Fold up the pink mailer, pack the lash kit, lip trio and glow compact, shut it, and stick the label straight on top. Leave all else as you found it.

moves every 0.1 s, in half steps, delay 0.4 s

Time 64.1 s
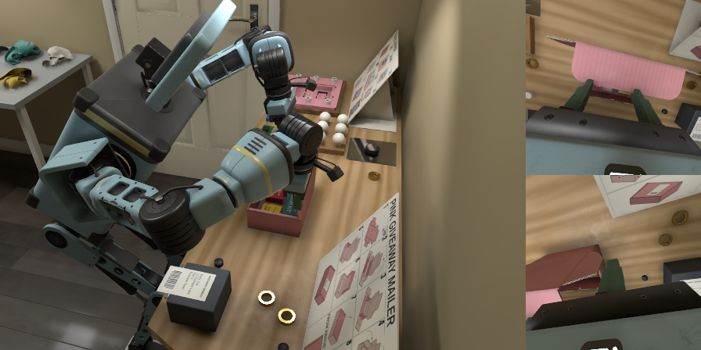C537 R518669442503599510472511404000e456633392 L515657499524597493473500404070e496618578

L546434532500500507492
L546466561499500512500
L537492587499502516477
L535506600499502519500
L535506600502500518475
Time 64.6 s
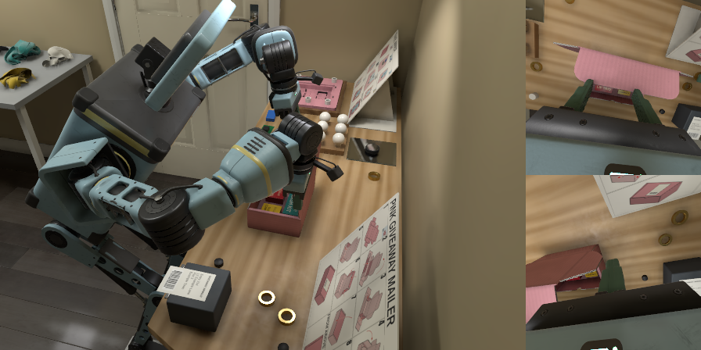C537 R518669442503599510472511404000e456633392 L520649499522597493473500404070e495615577

L534508599502500518500e495518553
L533516589500500517479e495518545
L537546562498500513500
L540578530497500508491
L541596507498500503500
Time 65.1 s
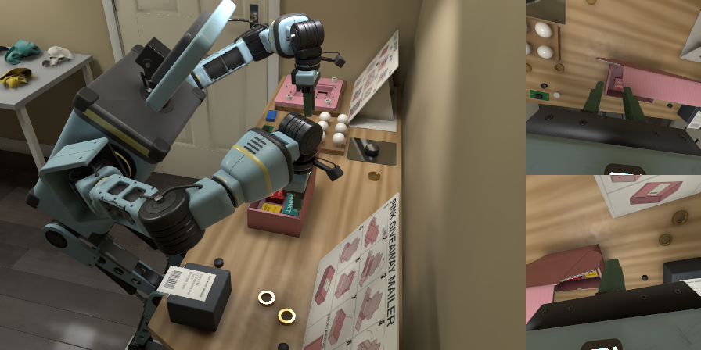C537 R518669442503599510472511404000e456634392 L531646521508599493472495404028e495620590

L537590496497500501500
L522558496
hold
hold
hold
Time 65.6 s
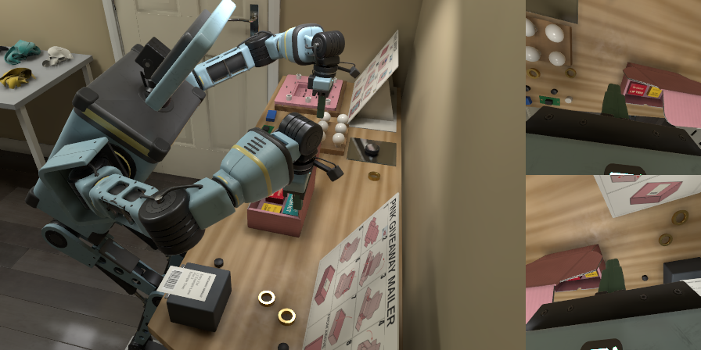C537 R518669442503599510472511404000e456633392 L542661535497600491472490404000e497630597

R504502515 L494500484
R508502530499500502500 L489500470
R507502529 L489500470
R504500519 L491500482
R494500513 L487500494
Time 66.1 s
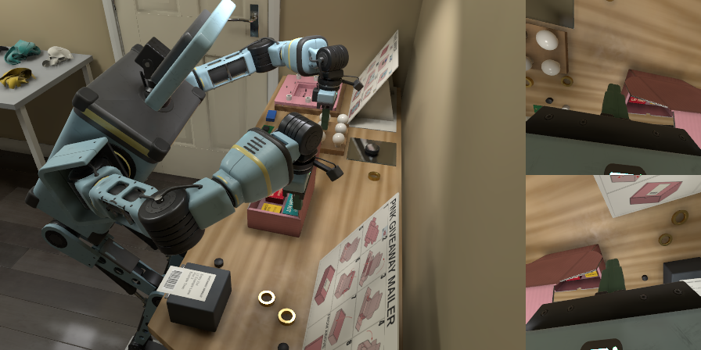C537 R518669442503599510472511404000e456633392 L544668534497599490472490404000e498634597

R482500512 L478500500497502501500e495496514
R473500515504498505500 L470500498498502506500e494494513
R468500522508498510500e497496498 L462500498499502512500
R465502529511498515500 L455500491499502519500
R464502541514496519500 L449500482500504524500
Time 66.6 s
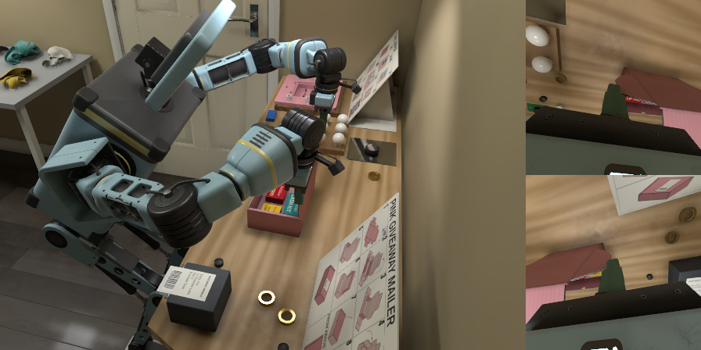C537 R519669447502600509472509404000e459633395 L542668529498600490473490404000e499633595

R469504552513496524500 L447504471501504527500
R478508556512496525500 L453506463499504529500
R489508558515496525500 L462508457499504529500
R497510554515496525500 L469510457501504527500
R487528537509498516500 L469528474500504517500
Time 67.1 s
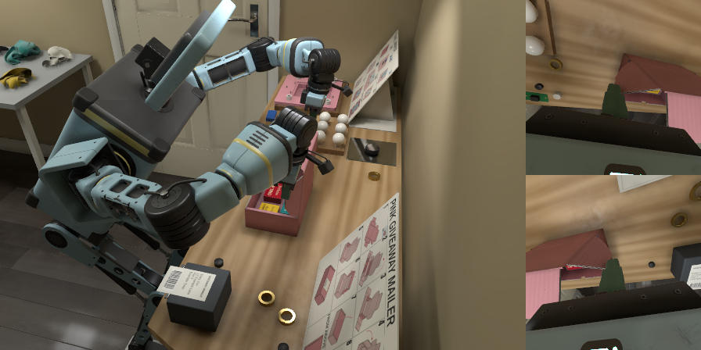C537 R510669453491598515473512405000e459633395 L531668529485599491472487405000e498633596

R475548519 L467546494
R477562508e492524480 L475562505e499524526
R481566506 L481566504
R471560507497502493500 L472560509499498494500
R455568508495502489500 L457566516500496490500
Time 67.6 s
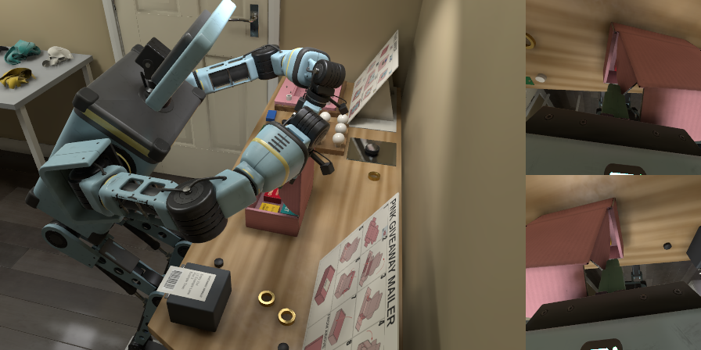C537 R506672466471593524473517405000e466637402 L521671520463593493472482406000e502637588

R453560509496502488500 L454558517498496489500
R457554506497504491500 L457554516498498489500
R476538503 L478538511
R493512500 L494512505500498500500
hold
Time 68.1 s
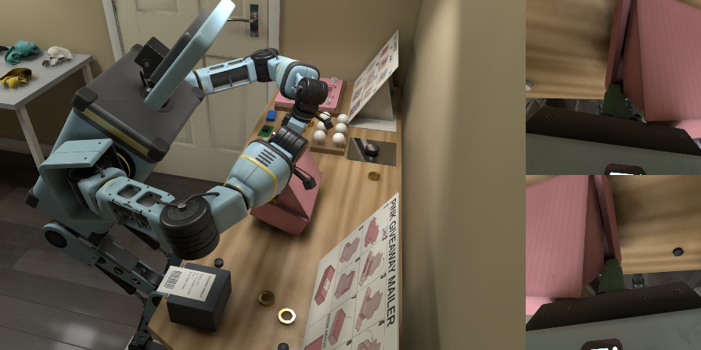C537 R498687469478595524473517405000e462643395 L513685522469595491472482406000e500642598

L500500500
hold
hold
hold
L501500498
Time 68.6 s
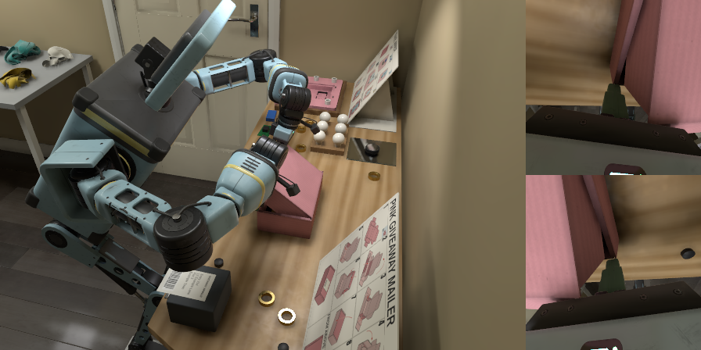C537 R492694470483596522473517405000e460645392 L507693525474596489473482406000e498646604

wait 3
R506478467495510494500e479480481
R511454439490522490510e462460471
R511438449486538493507e469452481 L500500500
R509434472482552495514
R507430486481558496500
R505432489481558499518
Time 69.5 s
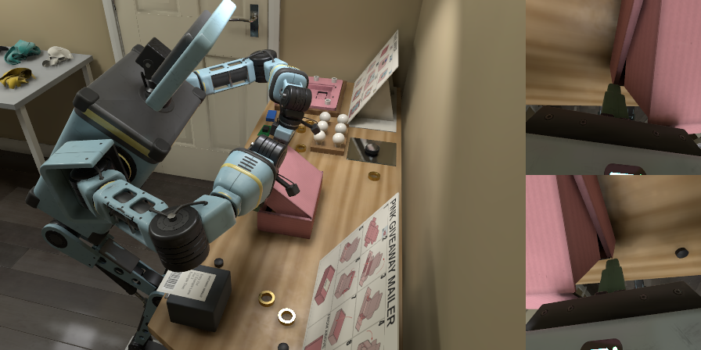C537 R492691465487597521468516406000e458644391 L507693524474596489473482406000e498646604

R507436493481558499500
R509442501484558499510e499444529
R516458523487560501500
R522478545492560502509
R530494565495560504500
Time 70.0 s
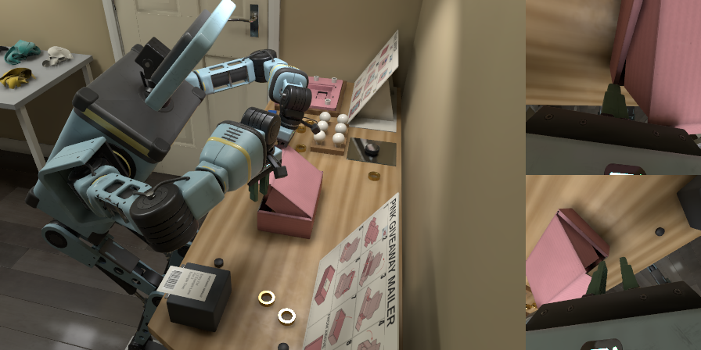C537 R494673459497600508428503431024e453630390 L507693524474596489473482406000e498646604

R534502574499560504508
R535506580501562503500e535480576
R532510576501560503508e531482575
R526530564501550503500
R519550547499536502504 L506500502
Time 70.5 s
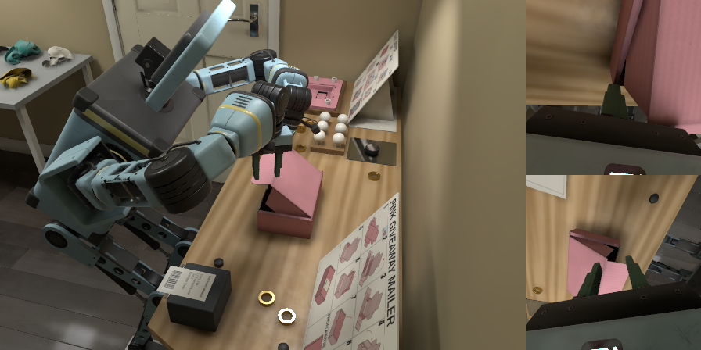C537 R500665469497600499402497481050e459619403 L507693524474596489473482406000e498646604

R509542526500520500500 L537498516502498497500
R502520508 L573494528505498496500e501490496
R500508500 L593490513508498496500e511482466
R498508499 L600488489511500495500
R498510499 L600494475513500495500
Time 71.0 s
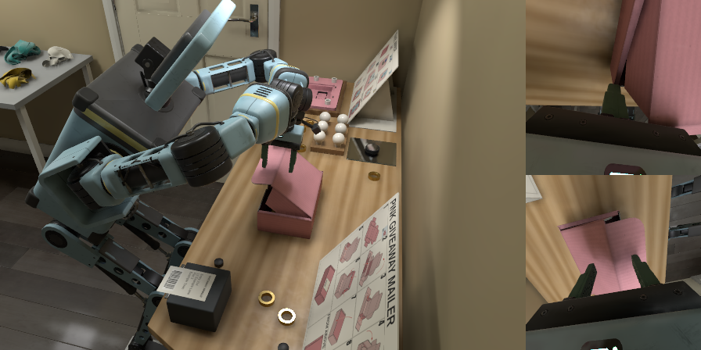C537 R507673486494600500404494526063e468618420 L508693525474596490473482405000e498646604

R497510501 L597500470513500495512
R497510501 L590502468511500495500
R497508501 L584504466509500497528
R498508499 L569508460508500496500
R498508499 L550510445508500496523
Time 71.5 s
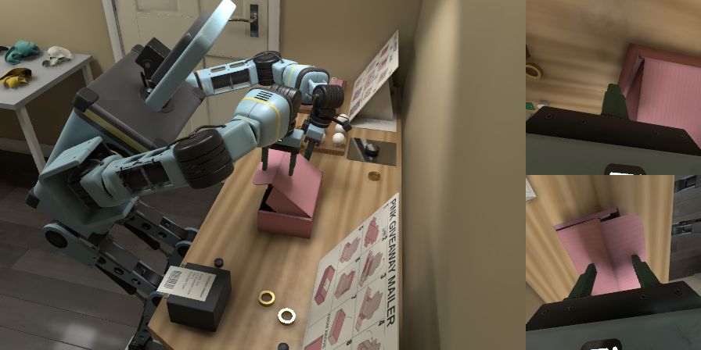C537 R507675486495600501404494527063e468619420 L534690524478597498473492404000e502643592

R497510501 L523510435
R497510501 L497512427502502497529
R497510501 L482514427
R500508500 L478514426
R500506500 L483510447
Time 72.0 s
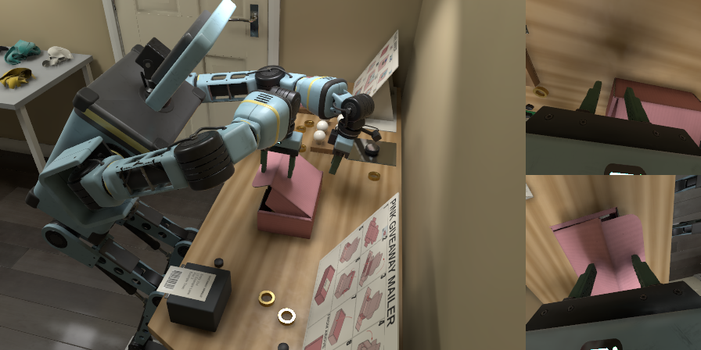C537 R507677487494600501404494526064e469620420 L551692513479598505474499404048e504644562

R500504500 L493504475
Le500510493
hold
Le502516501
R500502500 L493508493500500500522
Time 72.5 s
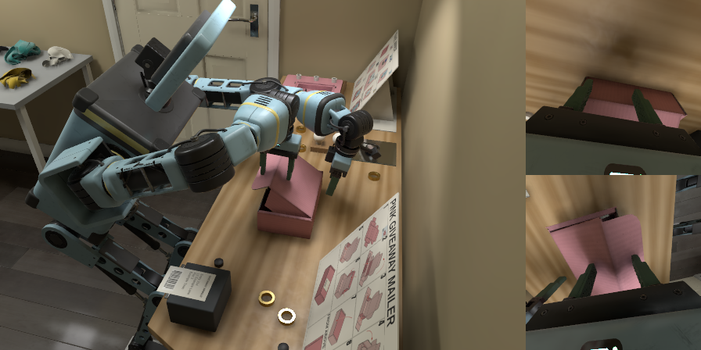C537 R506679487494600501404494526063e469621420 L547695496480598506473500404071e500647544

R500506500 L481524472
R500508500499500494500 L472530463500500500539
R503510499495500479500 L472522478
R506510499491500467495e491490492 L480510498
R508510498489500463500e498504492 L489502505
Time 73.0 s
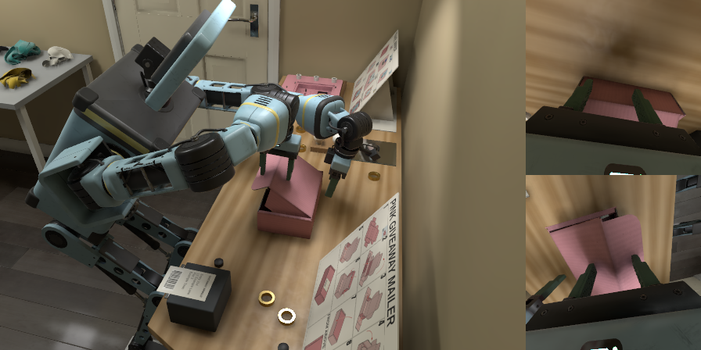C537 R506679487494600501404494526064e469621420 L546696495480598505473500404077e500650544

R509510497489500463493e499502494
R511508495490500462500e499502497
R512506496490500462492e501504498
R512508496490500462500e504504505
R509514497489500463493e506504509
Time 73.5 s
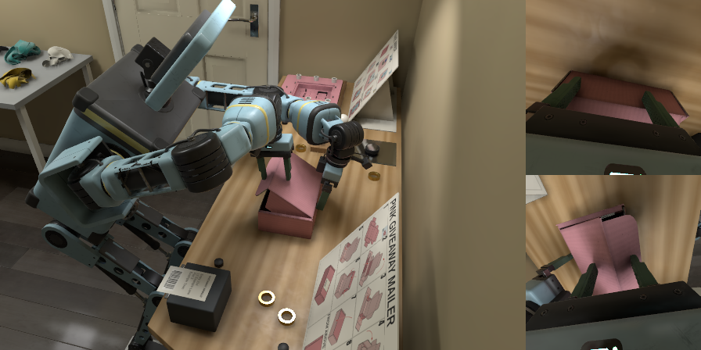C537 R507682487518598495405518526054e468620418 L541700491481598505474500404110e502653547

R500524500490502466500e510506514
R493532500492502470500e511506522
R489536502494500474500
R489534502496500485503
R489522502499500504500
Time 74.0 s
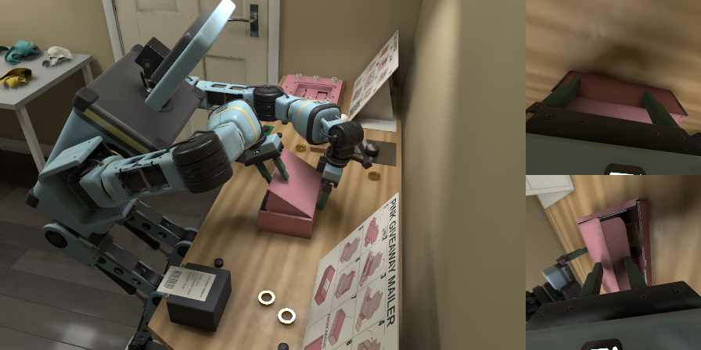C537 R508684486549586486417551522039e468620418 L541700491481598505474500403110e502653547

R488512504504500519511
R485508504507500532500
R483512503507500532514
R486526503507500522500
R489536505504500512500 L504484501
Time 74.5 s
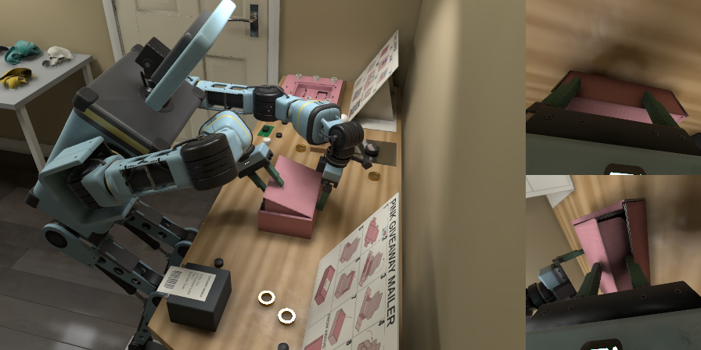C537 R505691487558579484423561521051e471622423 L541700491481598505474500404110e502653547

R493540503e508516506 L512442501
R496534502 L518418510499500494500
R497522501 L520434534496500485500
R500512500 L523462555494500477474e522490598
R500506500 L522478566492500473500
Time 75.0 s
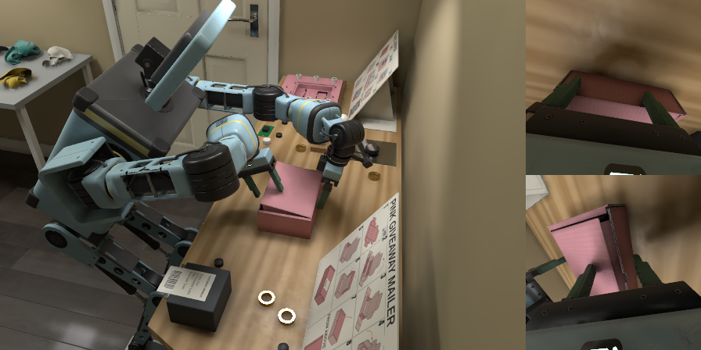C537 R502696488542590488413544523067e472627420 L541697491480598505473500404110e501652546

R500494500500500500493 L522484566491500472460
R503456499499500494500 L522486566492500473460
R506424499496500488500 L519486560493500475460
R504444498497500491500 L511490537496500485473
hold
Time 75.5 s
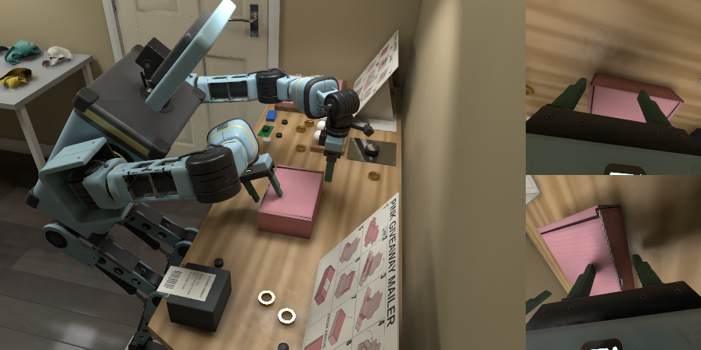C537 R501700488542590488413544523067e473629420 L547684503499600500473500404085e504646562

hold
hold
hold
hold
hold
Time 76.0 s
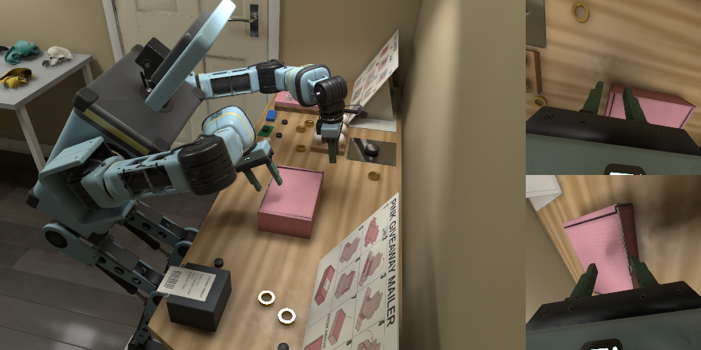C537 R502689487547587486416549523060e470623420 L551681513514599496473500404036e504646580

B498500499
B491500491
R499498502 B477501478
B463503463
B451505452
B444506445
